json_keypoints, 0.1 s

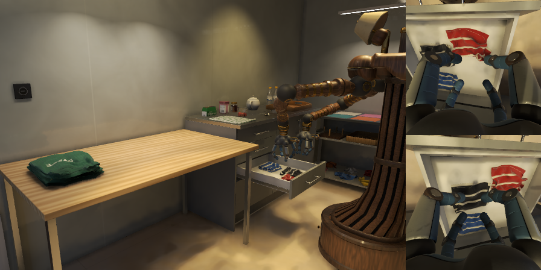R 536 -43 662, 0 22 -97, 71 69 16, 57, tips 0 -39 177, 38 0 176, 0 37 176, -36 0 176. L 543 236 688, 0 -16 -99, -71 69 -11, 77, tips 0 47 179, 50 0 179, 0 -50 179, -50 0 179. Base. Camera -448 2118 1319, 68 -70 -22, -72 -70 0
{"right": {"points": [536.2, -69.4, 778.9, 509.4, -69.0, 655.8, 563.6, -16.0, 668.1], "thumb": [0.0, -39.5, 176.6], "index": [38.0, -0.3, 175.7], "middle": [0.2, 36.9, 176.0], "ring": [-36.5, -0.3, 176.1]}, "left": {"points": [542.5, 255.0, 806.8, 508.2, 269.8, 682.8, 577.3, 202.4, 693.8], "thumb": [0.0, 46.8, 178.7], "index": [49.6, 0.2, 178.9], "middle": [0.0, -49.9, 178.7], "ring": [-50.1, -0.3, 178.7]}, "base": [0.0, 0.0, 0.000]}

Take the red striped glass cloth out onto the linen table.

{"right": {"points": [529.3, -40.2, 767.4, 501.5, -45.9, 644.2, 557.9, 9.7, 654.8], "thumb": [0.0, -41.1, 177.9], "index": [40.7, -0.3, 177.7], "middle": [0.2, 39.6, 177.9], "ring": [-39.7, -0.3, 178.1]}, "left": {"points": [540.7, 277.5, 803.4, 509.2, 284.7, 679.4, 573.0, 222.8, 692.1], "thumb": [0.0, 42.6, 178.7], "index": [44.5, 0.2, 178.9], "middle": [0.0, -45.0, 178.7], "ring": [-44.7, -0.3, 178.7]}, "base": [0.0, 0.2, 0.000]}
